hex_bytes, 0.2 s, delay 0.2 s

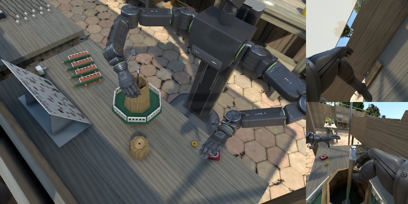R -12 714 586, 56 82 -9, 6 -15 -99, 24, tips 12 21 104, 18 57 106, 3 57 105, -10 58 102, -23 60 92. L 287 804 332, -33 67 -66, 64 68 36, 81, tips 12 28 92, 18 -106 93, 3 -107 94, -10 -106 91, -25 -100 76. Base. Camera 972, 6 80 59, 100 -8 0

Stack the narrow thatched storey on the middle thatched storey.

80A79F6E679075484AB328008008008008008008008008008008008008008008009E879A8996CC88F61200080080080080085184280084384B80081781180480D80D800800800
